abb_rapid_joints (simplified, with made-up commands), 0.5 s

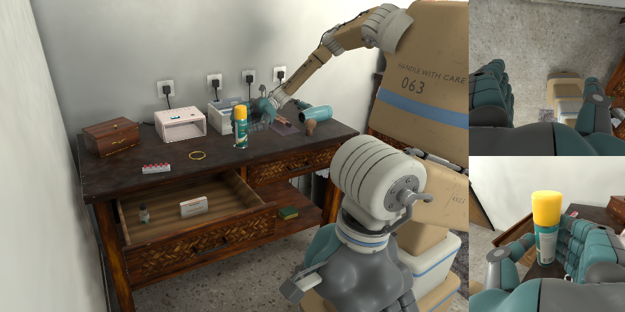R joints -47 66 91 19 45 126, 315 -558 281, 93 32 -20, 32 -95 -2, 42, tips 0 -36 180, 43 31 184, 14 31 184, -14 31 184, -43 31 184. L joints 55 16 63 18 -115 99, 654 241 333, 0 0 -100, 0 -100 0, 156, tips 0 97 180, 43 -93 183, 14 -93 183, -14 -93 183, -43 -93 183. Torso joints 529. Camera 935 413 783, -45 -75 -48, -86 51 0
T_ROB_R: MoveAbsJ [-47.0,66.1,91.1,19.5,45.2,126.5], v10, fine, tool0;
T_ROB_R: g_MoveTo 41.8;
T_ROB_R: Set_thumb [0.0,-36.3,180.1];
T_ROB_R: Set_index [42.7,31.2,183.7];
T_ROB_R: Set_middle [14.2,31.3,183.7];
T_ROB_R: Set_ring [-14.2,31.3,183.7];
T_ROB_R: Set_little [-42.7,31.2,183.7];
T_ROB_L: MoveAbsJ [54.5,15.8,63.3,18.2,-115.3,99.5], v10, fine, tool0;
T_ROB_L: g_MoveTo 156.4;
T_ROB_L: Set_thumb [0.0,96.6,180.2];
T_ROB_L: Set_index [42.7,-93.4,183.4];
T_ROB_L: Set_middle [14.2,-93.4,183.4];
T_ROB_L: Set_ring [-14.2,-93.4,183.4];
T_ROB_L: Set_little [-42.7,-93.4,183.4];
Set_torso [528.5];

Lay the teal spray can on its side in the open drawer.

T_ROB_R: MoveAbsJ [-47.0,78.1,106.8,40.2,15.9,124.5], v200, fine, tool0;
T_ROB_R: g_MoveTo 27.1;
T_ROB_R: Set_thumb [0.0,-15.4,174.1];
T_ROB_R: Set_index [42.7,21.3,181.6];
T_ROB_R: Set_middle [14.2,20.3,180.4];
T_ROB_R: Set_ring [-14.2,20.3,180.4];
T_ROB_R: Set_little [-42.7,21.3,181.6];
T_ROB_L: MoveAbsJ [54.4,15.8,63.5,18.2,-115.4,99.5], v10, fine, tool0;
